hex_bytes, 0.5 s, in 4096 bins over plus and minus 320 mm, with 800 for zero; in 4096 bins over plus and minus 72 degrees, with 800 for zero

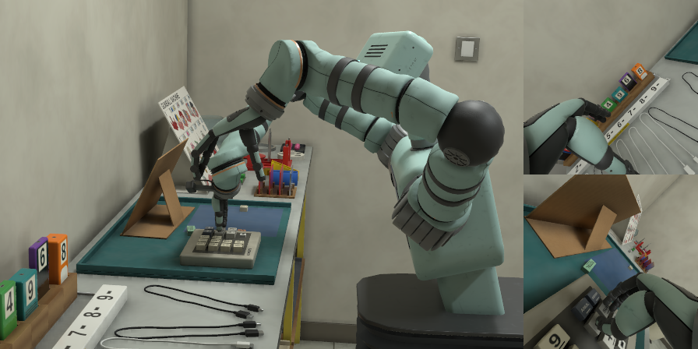R -81 555 1949, -1 100 10, -2 -10 99, 18, tips 13 26 103, 18 57 105, 3 57 106. L -42 300 1350, 0 100 1, 100 0 -8, 81, tips 13 10 103, 18 -89 104, 3 -90 105. Base. Camera 616, 1 22 98, 100 -3 0

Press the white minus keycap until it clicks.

8018037F98017F97FB9A38007CA80280081C8008068168008047FC801800800800000800800800800800800800800800800800800
